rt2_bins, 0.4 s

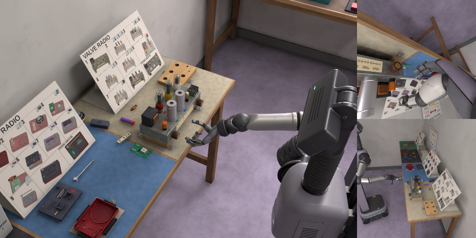R 419 -407 123, 95 -32 -1, 21 62 -75, 56, tips 12 5 105, 20 74 105, 5 73 105, -8 34 55. Base. Camera 305 691 1289, 11 -70 -71, -99 -16 1

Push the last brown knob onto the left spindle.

0 125 129 137 128 128 128 80 128 128 128 128 128 128 128 128 128 128 128 128 128 128 128
